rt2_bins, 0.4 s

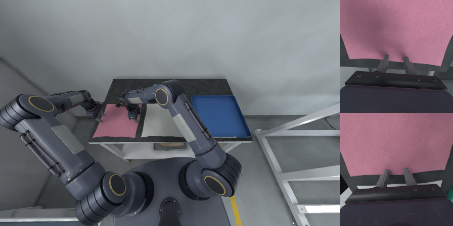R 502 149 777, 1 0 -100, 98 -18 1, 42. L 548 402 778, 0 0 -100, -98 18 0, 42. Base. Camera 44 -10 1474, 55 -10 -83, -17 -99 0

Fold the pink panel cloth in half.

0 128 127 124 128 130 126 157 128 129 124 127 127 128 157 128 128 128
